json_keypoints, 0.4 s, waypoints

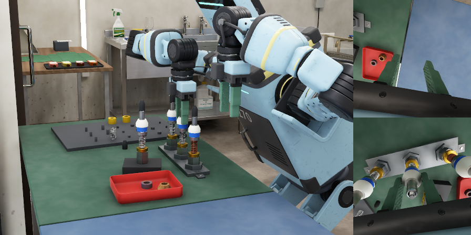R 351 -2 137, 0 0 -100, 1 100 0, 34. L 354 323 242, 0 1 -100, 1 100 1, 46. Base. Camera 882 1385 531, -34 -91 -25, -94 35 1
{"right": {"points": [351.3, -2.2, 256.7, 350.8, -28.7, 136.6, 351.3, 25.1, 136.8]}, "left": {"points": [353.5, 321.6, 361.9, 354.3, 355.5, 242.2, 353.7, 289.9, 241.6]}, "base": [0.0, 0.0, 0.000]}

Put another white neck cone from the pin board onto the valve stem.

{"right": {"points": [350.9, -2.5, 256.7, 350.6, -34.8, 136.5, 351.2, 30.9, 136.8]}, "left": {"points": [353.7, 321.5, 361.7, 354.4, 355.4, 242.0, 353.9, 289.8, 241.4]}, "base": [0.0, -0.1, 0.000]}
